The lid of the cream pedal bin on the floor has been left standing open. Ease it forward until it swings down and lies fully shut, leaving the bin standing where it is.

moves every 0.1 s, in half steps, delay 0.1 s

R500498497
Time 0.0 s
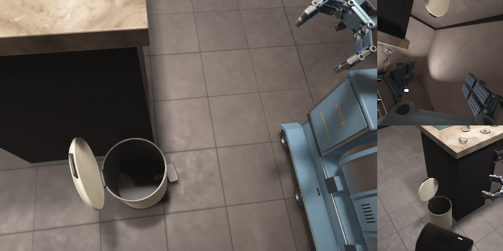C569 R577621345419508442558512420120

R493502495504500502500
R486508491510498502500
R474514486518494505500
R463520479526492509494
R452528476532492512500
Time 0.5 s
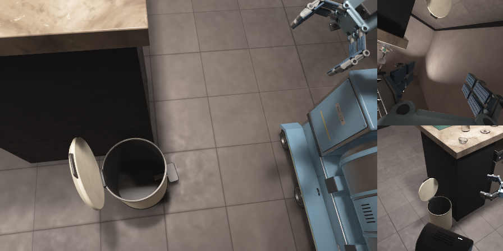C569 R573623344420511441560521422118

R448530474535490512481
R446532475536490514500
R448530474536490514471
R448532477536490514500
R448532477536488514472
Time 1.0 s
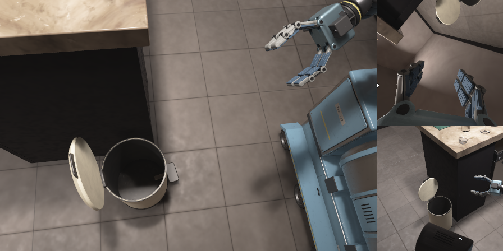C569 R560631338423520439561550438078

R446532478536488516500
R445530477536488516472
R446530478534488515500
R446530478536488514471
R446530478536488516500
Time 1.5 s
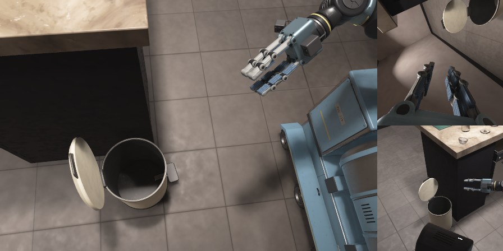C569 R546639333426528439558573464035

R445530480536488516473
R445530480534488515500
R445530480534488515500
R443530481534488515500
R443530481536488516500
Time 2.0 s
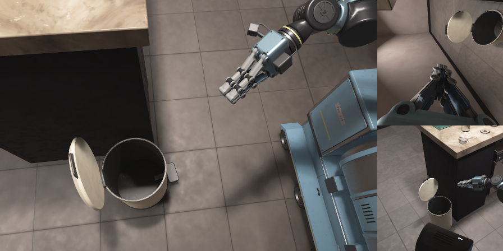C569 R532647328428537441548587495000

R443528481534488518500
R444528482534488518500
R442528482534486515500
R443528481534486515500
R442530482533486516500
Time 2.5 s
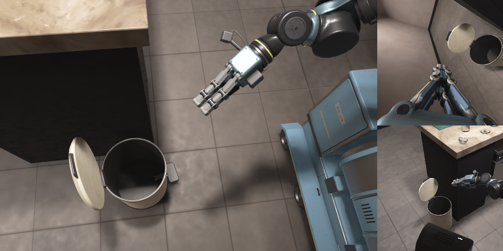C569 R517655324429544445534590528000

R442530482534488518500
R439528482536488516500
R440526481534486515500
R440528484534486515500
R440528484533486516500
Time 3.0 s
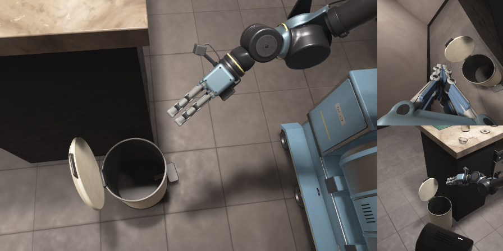C569 R502662320429550450517581557000

R442528482534488518500
R440528484536488516500
R439528482534486515500
R439526482534486515500
R439526482534486515500
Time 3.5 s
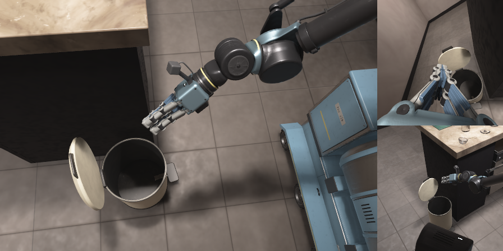C569 R486670316427554457498561579000

R440526484534488515500
R439526485534488515500
R440524484536486516500
R440526484536486514500
R440526484536488514500
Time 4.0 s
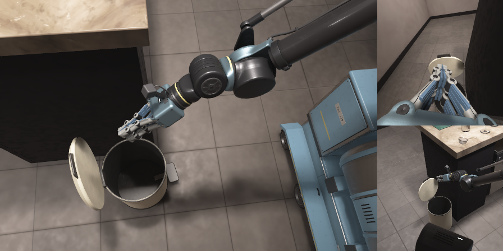C569 R471677312425556465481533593000

R440524484534488515500
R444522485533488513500
R454518487528490510500
R467512489521492508500
R481508493512496505500
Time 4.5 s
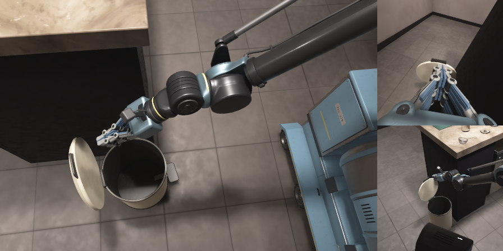C569 R457683309422557473469504595000

hold
hold
hold
R499498499
R486502493
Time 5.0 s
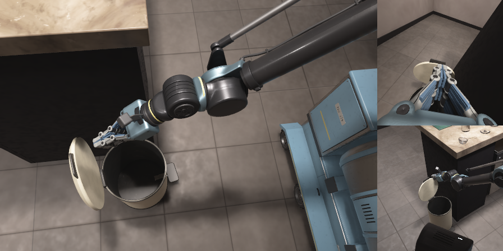C569 R455683308422557474468500595000

R470506487
R449512478
R435516472
R423526467
R421530465
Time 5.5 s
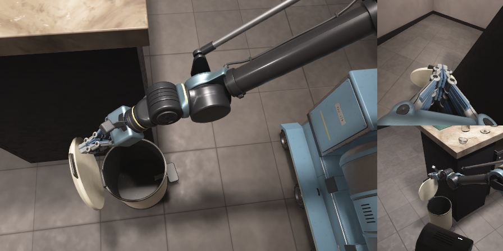C569 R444686304422557474468500595000

R423536467
R431538470
R441538475
R450534480
R461530483
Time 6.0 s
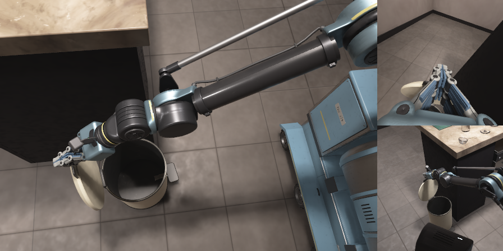C569 R426695297422557474468500595000

R474524488
R496512496
R517504504
R532500509
R537498512
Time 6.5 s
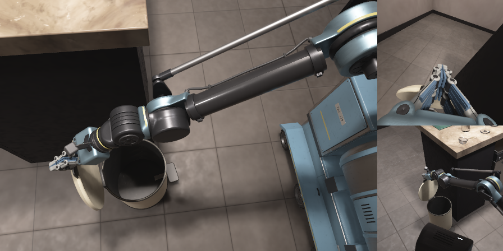C569 R424700296422557474468500595000

R547500514
R554504516
R558508518
R561512518
R564512521
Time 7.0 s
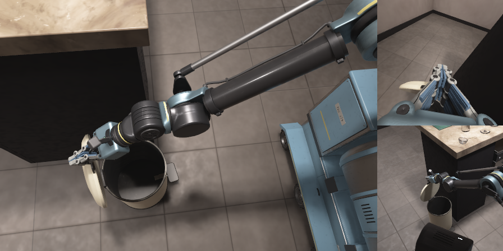C569 R437700301421556474468500595000

R565516520
R565520520
R565524520
R564530521
R563534519
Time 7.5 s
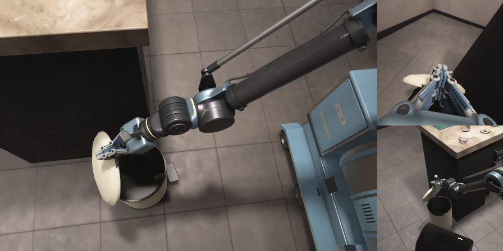C569 R454705306421556474468500595000

R551532516
R537526512
R519516507
R507508502
hold
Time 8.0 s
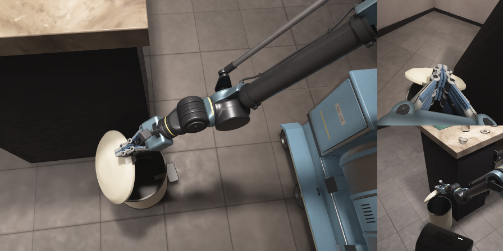C569 R464711309422556474468500595000

hold
R510490502500500500535
R525476507500500500540
R544458514500500500540
R558448518500500500540
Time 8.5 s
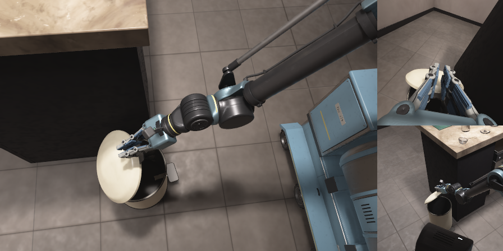C569 R467709311422557474468500595025

R567442521500500500540
R567442521500500500540
R554452516500500500540
R538466509500500500539
R518484503
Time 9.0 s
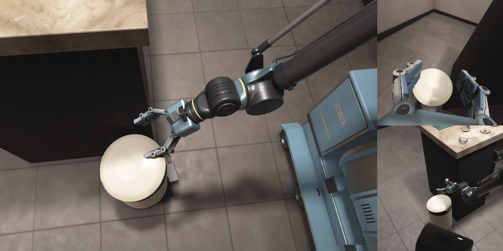C569 R483695316422557474468500595104

hold
hold
R499500499
hold
hold
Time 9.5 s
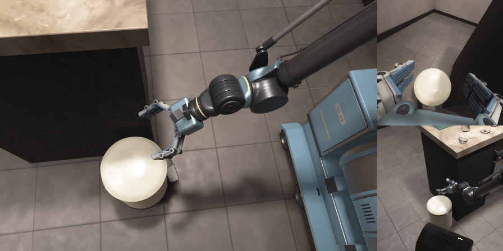C569 R484694316422557474468500595120

hold
hold
hold
hold
hold
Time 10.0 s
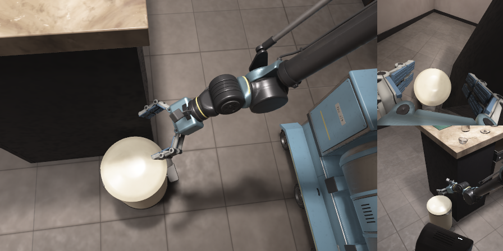C569 R484694316422557474468500595120

hold
hold
hold
hold
hold
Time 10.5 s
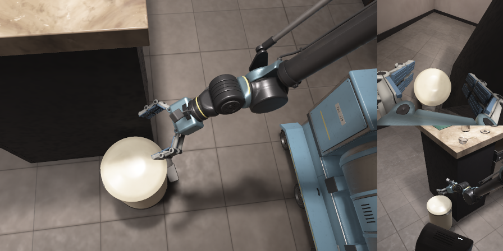C569 R484694316422557474468500595120

done
